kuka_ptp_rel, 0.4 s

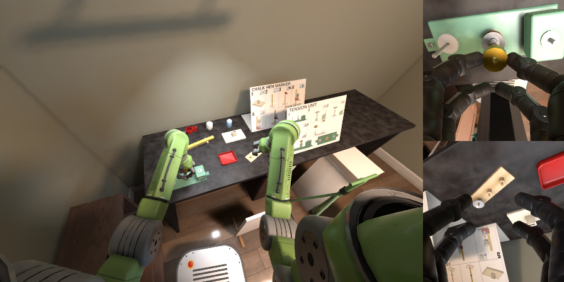R joints 17 -18 55 92 51 -135 -41, 502 -320 187, 38 -10 -92, 26 96 0, 44, tips 18 -30 147, 18 30 146, -18 30 146, -18 -30 146. L joints -18 -20 87 34 44 -126 154, 479 68 105, 0 0 -100, 2 -100 0, 22, tips 18 20 146, 18 -18 146, -18 -9 144, -18 10 144. Torso joints 729. Base. Head -8 50. Camera 109 -12 781, 64 -9 -77, -14 -99 0

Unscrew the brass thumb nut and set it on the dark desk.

R: PTP_REL {A1 -0.01, A2 0.03, A3 -0.05, A4 -0.01, A5 -0.03, A6 0.04, A7 -0.02}
L: PTP_REL {A1 0.34, A2 1.60, A3 0.52, A4 -1.19, A5 1.01, A6 -1.62, A7 -0.81}
L: GRIP(6.9)
